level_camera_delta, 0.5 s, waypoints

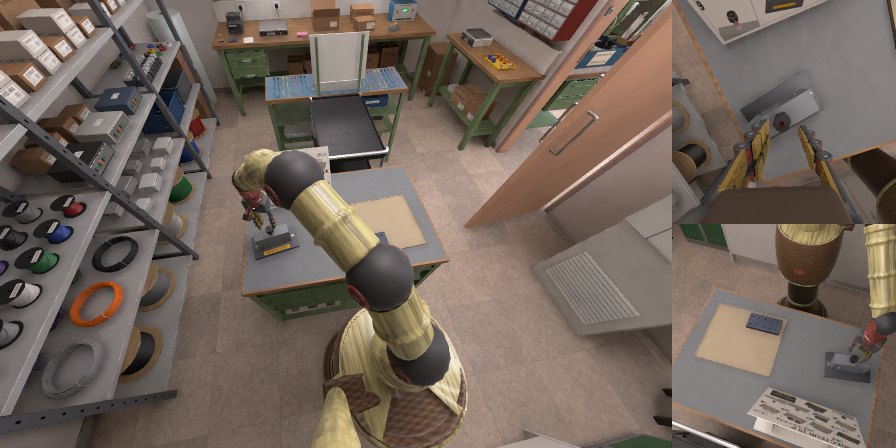R -301 838 526, 1 100 -1, 99 -1 -14, 46. Base. Camera 1027, 0 85 53, 100 -1 0

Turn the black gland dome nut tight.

R540437456500500500534 B501500500
